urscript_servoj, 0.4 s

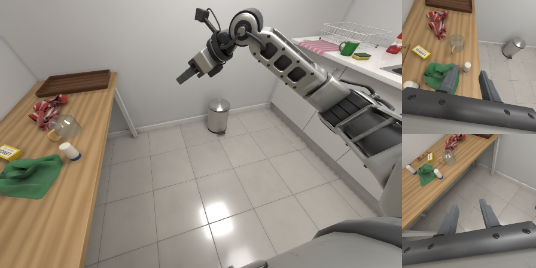R joints 65 40 -47 100 -104 69 -2, 558 -105 365, 49 58 -65, 77 -64 0, 43. L joints 55 89 -46 100 -90 49 1, 514 460 364, 75 -13 -65, -17 -98 0, 43. Torso joints 484. Base. Camera 117 -23 577, 66 -20 -73, -29 -96 0
servoj([1.1380, 0.7046, -0.8165, 1.7379, -1.8217, 1.2002, -0.0339]) # right
rq_move(156) # right
servoj([0.9562, 1.5504, -0.8058, 1.7372, -1.5657, 0.8620, 0.0126]) # left
rq_move(156) # left
set_torso([0.484])
set_base([0.000, 0.000, 0.0000])

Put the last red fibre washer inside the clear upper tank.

servoj([0.9557, 1.5505, -0.8060, 1.7363, -1.5648, 0.8616, 0.0114]) # left
set_base([0.128, 0.004, 0.0687])
